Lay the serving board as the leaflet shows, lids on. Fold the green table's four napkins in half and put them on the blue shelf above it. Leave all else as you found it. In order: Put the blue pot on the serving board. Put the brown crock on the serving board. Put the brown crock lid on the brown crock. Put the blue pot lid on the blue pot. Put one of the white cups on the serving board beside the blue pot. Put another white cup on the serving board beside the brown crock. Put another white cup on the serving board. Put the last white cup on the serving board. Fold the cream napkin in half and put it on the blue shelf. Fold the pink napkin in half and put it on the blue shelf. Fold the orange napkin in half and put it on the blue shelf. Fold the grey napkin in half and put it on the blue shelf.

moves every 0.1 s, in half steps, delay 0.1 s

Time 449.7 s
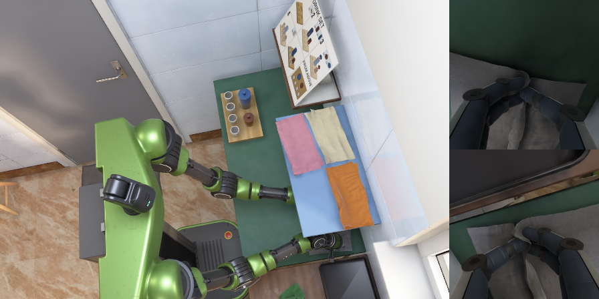C567 R564956314513599499401513505000t500495641i512506644m488508644e463882279 L557955363512599503596487525000t500503641i512492644m488493644e449882366

R490464500499496467500 L488464499509502467500
R489462502499496467500 L488462499507502467500
R485460501500496465500 L484460498507502467500
R483456502500496465500 L482456500507502467500
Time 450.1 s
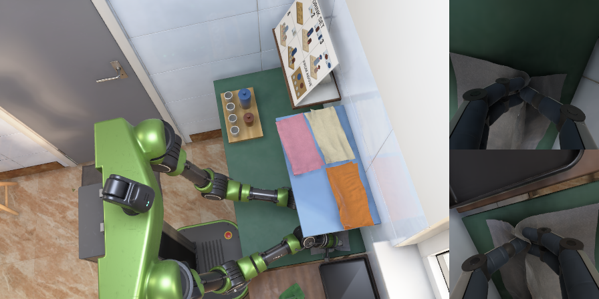C567 R563950314530596499405530503000t500495641i512506644m488508644e454886276 L556950363529595507593470523000t500503641i512492644m488493644e439886367

R482454500500496465500 L480452500507502467500
R479450502499496467500 L477450501507504467500
R475446501499496467500i500486493 L473446500507502469500m500515493
R471444500501496469500m500485493 L467444499507502469500
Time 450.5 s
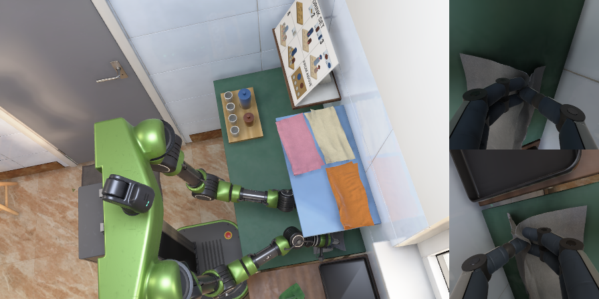C567 R561943315546589500411546501000t500496641i512506644m488508644e445889272 L554943363545589510586454521000t500503641i512492644m488493644e429889368

R463442500500496471500 L461440500506502473500
R457440499499496475500 L453440498505502477500
R447440498500496482500 L447440498504502482500
R441440497501498486500 L439442497503502486500
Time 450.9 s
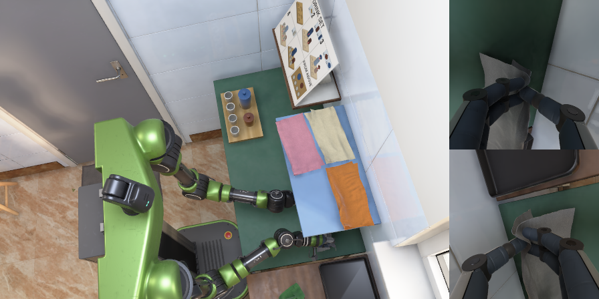C567 R556934315559580501420559499000t500496641i512506644m488508644e436890268 L549934363558581513578441518000t500503641i512492644m488493644e418890369

R433442495 L431442497502500492500
R428444494500500498500 L425446496500500498500
R422448493499500504500 L421448497499500504500
R417452494498500508500 L417452494498500508500
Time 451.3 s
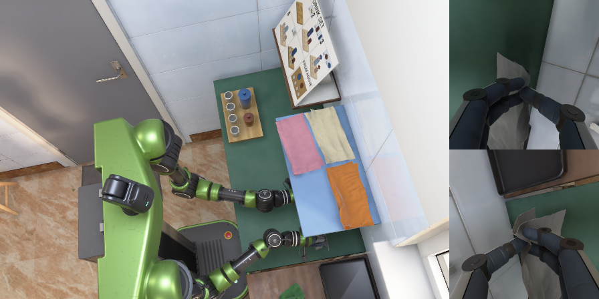C567 R547925314564577502423564499000t500496641i512506644m488508644e428891263 L539925362562577513575436517000t500503641i512492644m488493644e407891372

R413458493500500510500 L415456494497500512500
R411460493499500514500 L413460493499500514500
R412464491500500516500 L413462493498500516500
R414462491500500518500 L413462493497500516500
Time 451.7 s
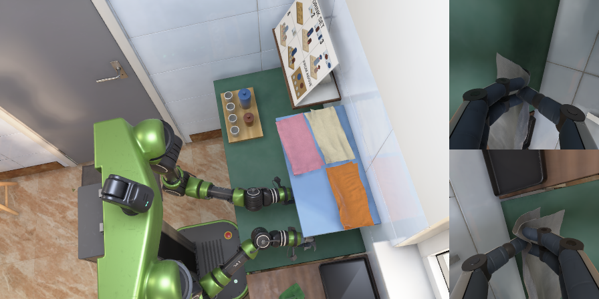C567 R534919313560580502420560498000t500496641i512506644m488508644e421890257 L526918362558580512578440518000t500503641i512492644m488493644e397890375

R418458492500500518500 L417458494496500518500
R424452493500500520500 L424452493496500520500
R431444495500500520500 L431442495495500521500
R442436495499500522500 L442436495495500521500
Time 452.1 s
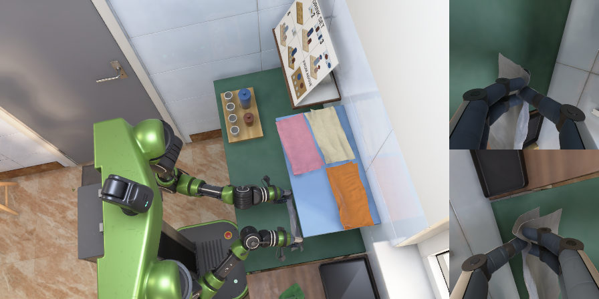C567 R521913312553585502415553498000t500496641i512506644m488508644e416890252 L514912360551585511583448519000t500503641i512492644m488493644e390889378

R449426497499500522500 L449426497495500521500
R458420497499500524500 L457420499495500523500
R464418498499498522500 L465418500495500521500
R467424499499498522500 L469422499495500521500
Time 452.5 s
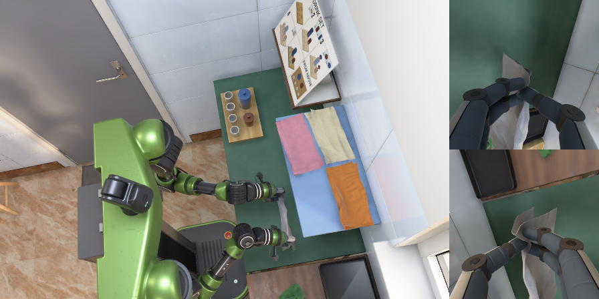C567 R513902311543590501410543498000t500496641i512506644m488508644e418890252 L505902360541591509588458520000t500503641i512492644m488493644e390889378

R474434498498500518500 L474436498498502518500
R480450500499500514500 L478450499499502514500
R486468499 L486468499
L492482500
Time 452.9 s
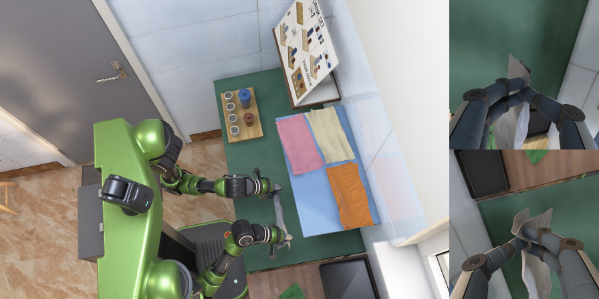C567 R509892311533594501406533498000t500496641i512506644m488507644e423891258 L501891360532594507592467520000t500503641i512492644m488493644e397890375

R494492499 L496492499500500502500
hold
hold
hold
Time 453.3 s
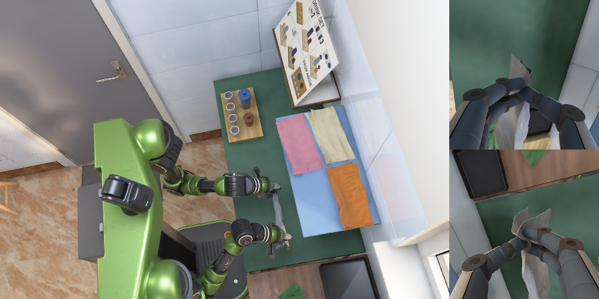C567 R508890311531595501405531498000t500496641i512506644m488507644e424891259 L500889360530595506593469520000t500503641i512492644m488493644e399890374

hold
hold
hold
R498494500 L498494502
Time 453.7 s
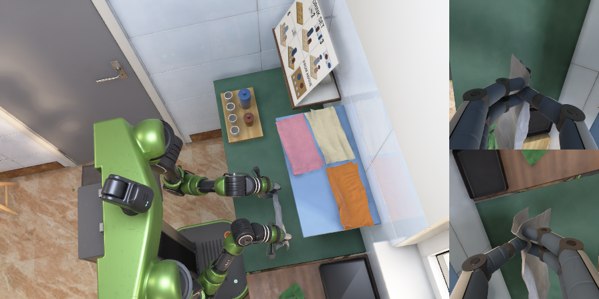C567 R508890311531595501405531498000t500496641i512506644m488507644e424891259 L500889360530595506593469520000t500503641i512492644m488493644e399890374

R498482500e500484500 L498482502e500484500
R498464500e500466500 L498464500e500466500
R498446500e502450502 L498444500e502450498
R498432500e505442505 L496430499e509444498
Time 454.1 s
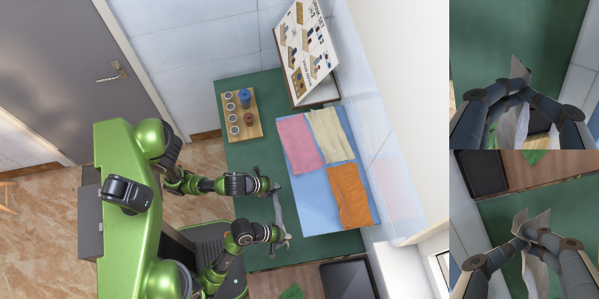C567 R508888311531595501405531498000t500496641i512506644m488507644e424889259 L500887360530595506593469520000t500503641i512492644m488493644e399889374

R496430499e505442505 L496430499e507442497
R498434500e503442503 L496436499e504442499
R498442500e500442500 L498442500e500442500
R498446500e498442498 L498446500e498442502
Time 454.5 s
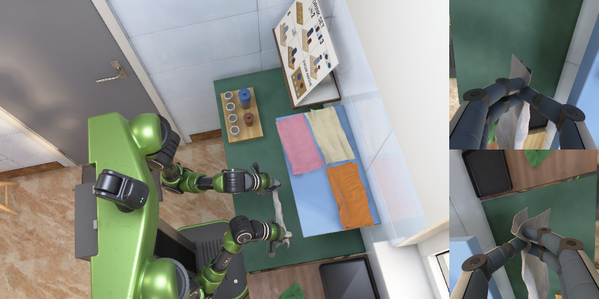C567 R508878311531595501405531498000t500496641i512506644m488507644e425880260 L500877360530595506593469520000t500503641i512492644m488493644e400880374

R498454500e493442492 L498454500e491442502
Re493458492 L498470500e491456502
hold
hold
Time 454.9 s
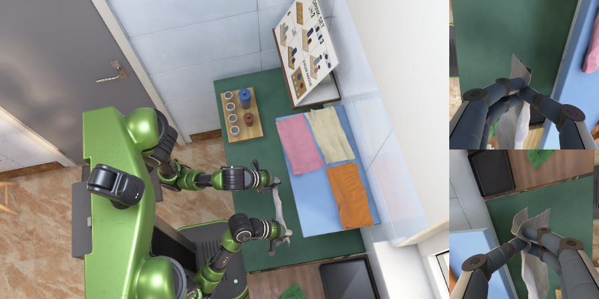C567 R508870312531595501405531498000t500496641i512506644m488507644e425872259 L500870360530595506593469520000t500503641i512492644m488493644e399871374

hold
hold
hold
hold
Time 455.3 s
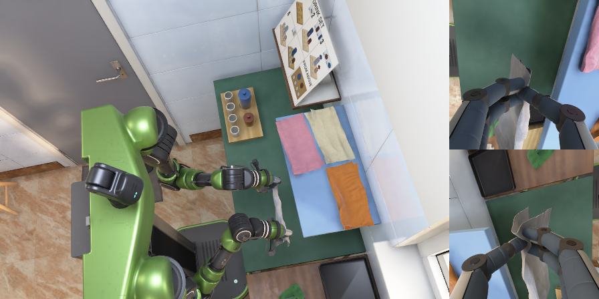C567 R508870311531595501405531498000t500496641i512506644m488507644e424871259 L500870360530595506593469520000t500503641i512492644m488493644e399870374

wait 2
R498484500499500504500 L498484502499500504500
R502468502500500508500 L502466502498498508500
R505442503499498514500 L505442505497498514500
R511424507500498518500 L511422507496498518500
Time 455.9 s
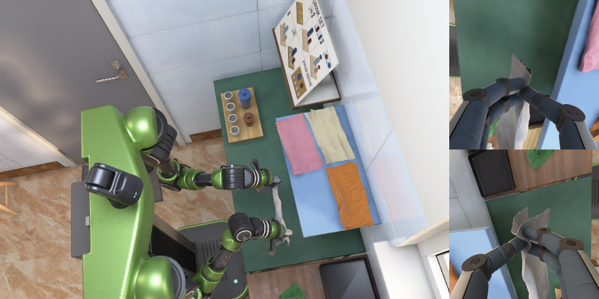C567 R508868312530595501405530497000t500496641i512506644m488507644e426871261 L500868360529596506593471520000t500503641i512492644m488493644e401870374

R519404508500498520500 L517406508496498520500
R525394510500498520500 L523394509496498520500
R533388507498498516500 L531390509
R539392507 L539392509498498510500
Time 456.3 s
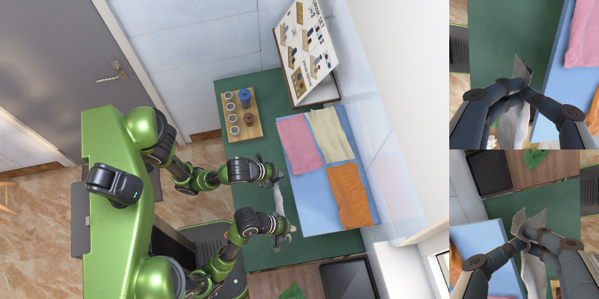C567 R510856313521598501402521497000t500496641i512506644m488507644e439869273 L502855361520598504595480522000t500503641i512492644m488493644e420870368

R547404508500498500500 L547406508500498500500
R554420508500500490500 L553422510502498490500
R561442510501500478500 L561444510505500479500
R567460511501500469500 L567460511509500469500
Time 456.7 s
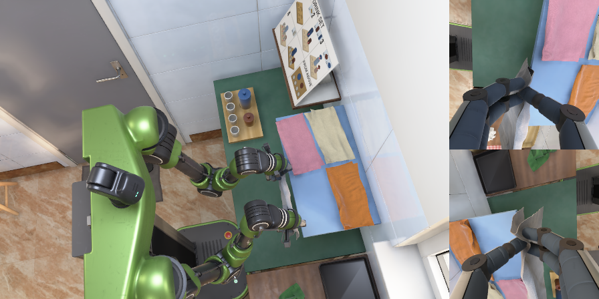C567 R517841314518598501402518496000t500496641i512506644m488507644e456863286 L510841363518598504596482523000t500503641i512492644m488493644e442865364

R571474512502500464500 L571474512510500463500
R571484512501500459500 L571484512509500459500
R571494512501500457500 L572494510509500459500
R569500511502500455500 L567500511510500457500
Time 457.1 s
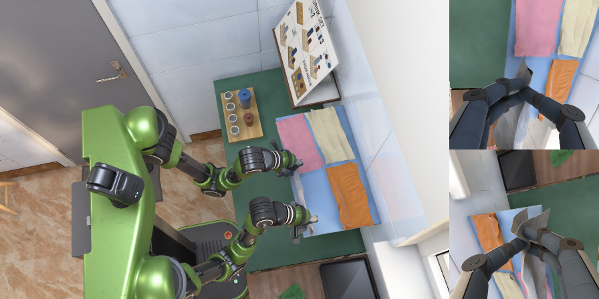C567 R529835316534594501406534496000t500496641i512506644m488507644e458862287 L521835365534594508591465522000t500503641i512492644m488493644e444864364

R565504510502500455500 L565504510510500457500
R563506510502500455500 L563508510510500457500
R561512510502500455500 L563510510510500457500
R561516510502500455500 L563514510510500457500
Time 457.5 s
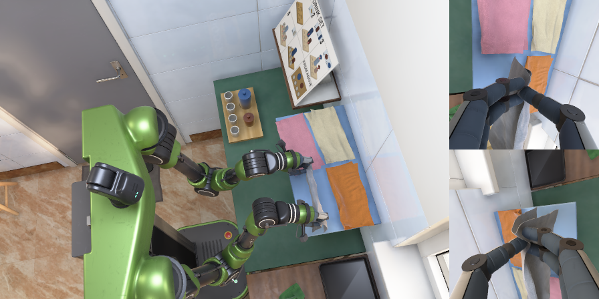C567 R540836318554584502416554497000t500496641i512506644m488508644e452865282 L532836366553584512581445520000t500503641i512492644m488493644e436867366

R561518510503500458500 L561518510509500459500
R557520509502500462500 L556522508510500463500i500515493
R547520508501498467500 L548522506509500469500
R538518506501498476500 L538518504506500475500
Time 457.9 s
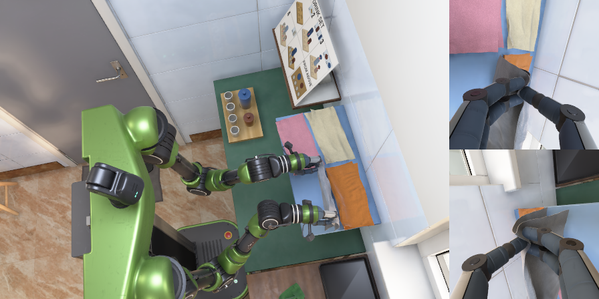C567 R550838320571570503430571498000t500496641i512506644m488508644e446868277 L542838368569570517568429517000t500503641i512492644m488493644e428869368

R521512505 L522512503
R512506503500500492500
hold
hold
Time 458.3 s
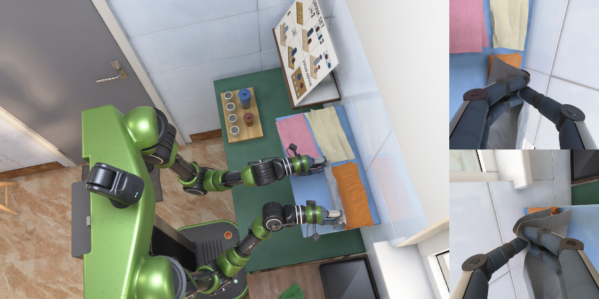C567 R555840321578562504438578497000t500496641i512506644m488508644e444868275 L547840369576562518560422515000t500503641i512492645m488493644e425869368

R498498500500500498500
hold
hold
hold
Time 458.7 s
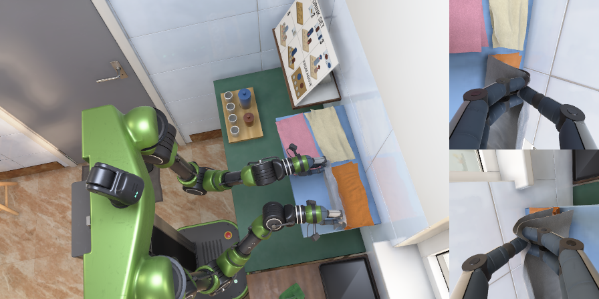C567 R556840321579562503438579497000t500496641i512506644m488508644e444868275 L548840369577562518560421515000t500503641i512492645m488493644e425869368

L498498500
hold
hold
hold
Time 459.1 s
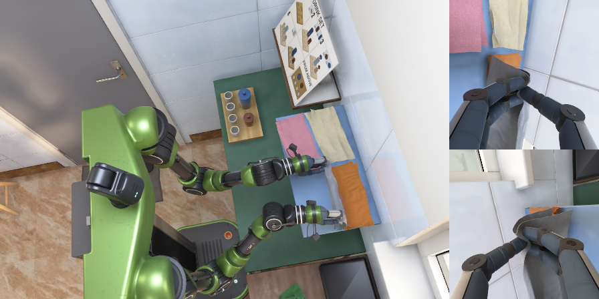C567 R556840321579561503439579498000t500496641i512506644m488508644e444868275 L548840369576562518560421515000t500503641i512492645m488493644e425869368

hold
R508504500501500494500 L502504498503502497500
R520508502500500490500 L506510499503502495500
R532514505500500484500 L509518498503502495500
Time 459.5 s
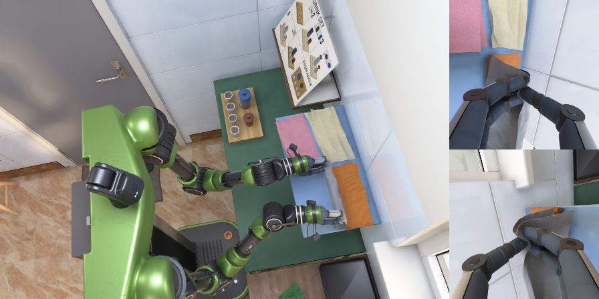C567 R556840321579561503439580498000t500496641i512506644m488508644e444868275 L548840369577561518559421515000t500503641i512492645m488493644e425869368

R538518506500500482500 L511524498503500495500
R538522506500500484500 L507524497
R529524506501500488500 L502522498501500496500
R516520503 L494520499
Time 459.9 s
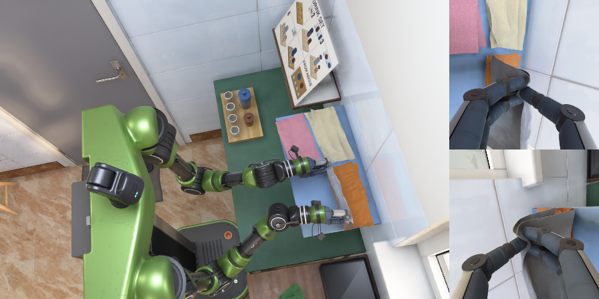C567 R562843322584554503446584498000t500496641i512506644m488508644e444868275 L550844369578559519558419513000t500503641i512492645m488493644e423870369

R500516502 L488518497
R486512499 L482518498
R478510497 L480516498
R473508494 L480514498
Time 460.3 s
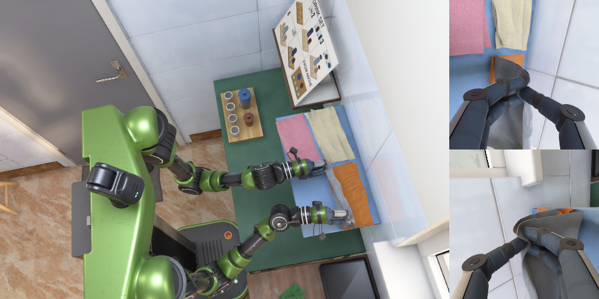C567 R563846322585552503448585498000t500496641i512506644m488508644e443869274 L548847369579558519557419513000t500503641i512492645m488493644e420870369

R471508494500500502500 L480514496
R471510494 L480516496
R471512494501500504500 L482514496
R471516494 L482516498
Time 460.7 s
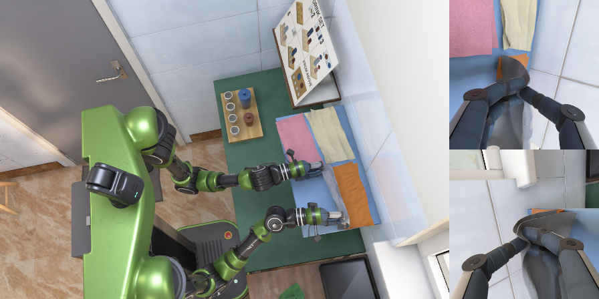C567 R559848321585553503448585498000t500496641i512506644m488508644e440869272 L546849368579558519557419513000t500503641i512492645m488493644e416871370

R471518494501500504500 L482516498
R471522494499500506500 L480516498
R471522494499500506500 L480516496
R479518495 L484512497
